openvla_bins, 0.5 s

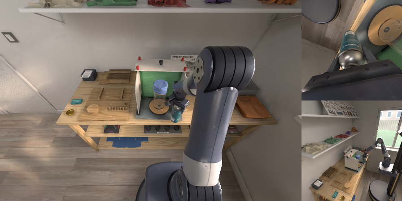R 182 55 779, 12 56 82, -73 -51 46, 65. Base. Head 0 49. Camera 786, 0 -66 -75

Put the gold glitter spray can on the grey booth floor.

117 123 134 128 128 128 128 128 128 128 128 128
